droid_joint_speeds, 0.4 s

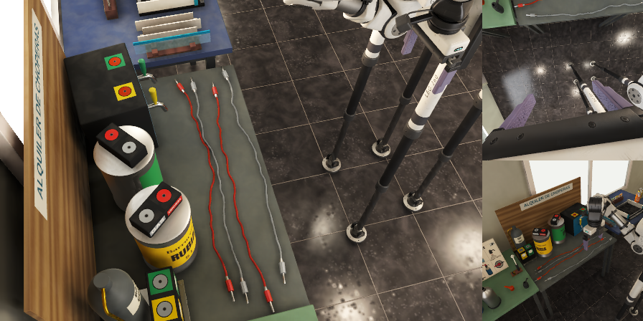R joints 1 119 -50 104 -48 115 -56, 392 300 572, 0 0 -100, 0 -100 0, 110. Torso joints 666. Base. Camera 1001 796 1305, -19 -49 -85, -93 36 0

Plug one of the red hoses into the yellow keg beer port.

[-0.01, -0.01, -0.01, 0.00, -0.01, 0.00, -0.01, 0.00, 0.000, 0.057, 0.047, -0.038]
